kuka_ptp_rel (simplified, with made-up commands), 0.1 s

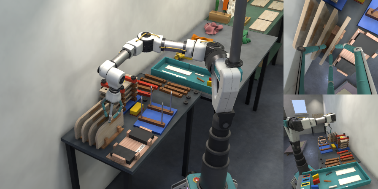R joints 96 24 -97 78 -96 87 92, 625 -60 151, 15 -12 -98, -77 60 -19, 38, tips 0 -26 199, 22 12 200, -22 13 200. Torso joints 359. Base. Camera 608 1574 1437, -8 -82 -57, -100 10 0

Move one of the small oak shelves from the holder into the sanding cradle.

PTP_REL {A1 -0.09, A2 0.01, A3 -0.04, A4 -0.01, A5 -0.07, A6 -0.09, A7 0.00}
GRIP(38.0)
